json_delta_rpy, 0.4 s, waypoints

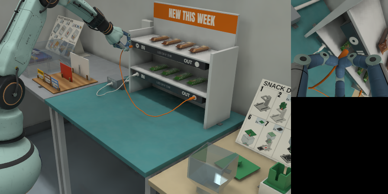R 661 179 296, 74 -4 -67, 29 -88 36, 2, tips 0 -10 132, 5 3 129, -8 6 133. Base. Camera -321 -1084 726, 60 69 -41, 75 -66 1

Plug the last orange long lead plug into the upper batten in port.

{"arm": {"position": {"x": 1.6, "y": 0.1, "z": 0.6}, "rotation": {"roll": -0.3, "pitch": -0.4, "yaw": -0.3}, "grip": 0.00, "thumb": {"thumb_x": 0.0, "thumb_y": 4.2, "thumb_z": -3.4}, "index": {"index_x": -3.6, "index_y": -1.6, "index_z": -2.0}, "middle": {"middle_x": 6.7, "middle_y": -5.0, "middle_z": -5.4}}}
